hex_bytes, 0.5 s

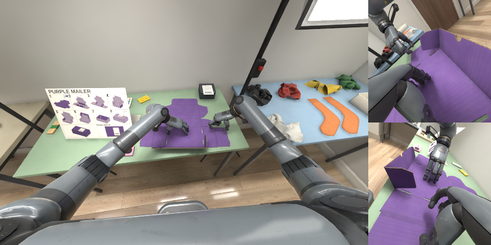R 208 622 439, -5 99 -16, -97 -1 25, 35, tips 17 10 113, 27 81 113, 6 44 75, -13 40 67. L -42 646 426, 2 100 2, -100 2 -5, 96, tips 17 10 121, 29 -106 123, 6 -108 124, -18 -107 121. Base. Head -4 52. Camera 662, 0 79 62, 100 0 0

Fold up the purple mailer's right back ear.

5449BE81077B7B27D2C098008477D87FC7C37EE80080080380180080F8008008008008008001C880080080080080080080080980D800800800800800800800800
